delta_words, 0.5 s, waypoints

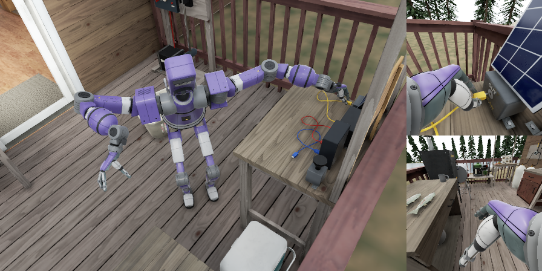R -496 1102 806, 31 82 -49, -85 0 -53, 96, tips 15 -12 123, 21 106 124, 4 106 125, -13 107 122. L 700 1204 1353, 45 82 -36, -63 0 -78, 5, tips 17 -33 124, 16 -60 125, 7 -45 63, -11 -44 55. Base. Camera 1256, -7 72 69, 100 10 0

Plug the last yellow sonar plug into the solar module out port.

R right 1 up 1t500500500i500500500r500500500 L right 3 near 3 tipaway 0 close 5t501484495i502516494m500501500r501501501 B499500500
